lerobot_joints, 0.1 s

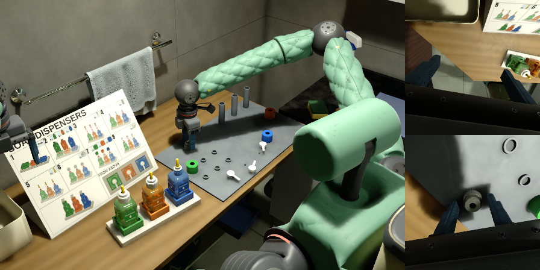R joints 117 30 -117 106 -71 71 -10, 733 -47 855, 0 0 -100, -98 21 0, 52. L joints 137 76 -106 105 -71 115 -148, 598 557 1137, 0 0 -100, 0 -100 0, 110. Torso joints 461. Camera -268 643 1776, 64 -48 -59, -60 -80 -1
{"right_j1.pos": 116.7, "right_j2.pos": 29.6, "right_j3.pos": -117.3, "right_j4.pos": 106.3, "right_j5.pos": -71.0, "right_j6.pos": 71.2, "right_j7.pos": -9.7, "right_grip.pos": 47, "left_j1.pos": 137.3, "left_j2.pos": 75.9, "left_j3.pos": -106.3, "left_j4.pos": 104.9, "left_j5.pos": -70.9, "left_j6.pos": 115.3, "left_j7.pos": -148.3, "left_grip.pos": 100, "t1.pos": 461.1}

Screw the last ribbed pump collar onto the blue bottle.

{"right_j1.pos": 116.3, "right_j2.pos": 29.5, "right_j3.pos": -117.4, "right_j4.pos": 106.4, "right_j5.pos": -71.5, "right_j6.pos": 70.8, "right_j7.pos": -9.5, "right_grip.pos": 47, "left_j1.pos": 137.3, "left_j2.pos": 75.9, "left_j3.pos": -106.3, "left_j4.pos": 104.9, "left_j5.pos": -70.9, "left_j6.pos": 115.3, "left_j7.pos": -148.3, "left_grip.pos": 100, "t1.pos": 461.1}
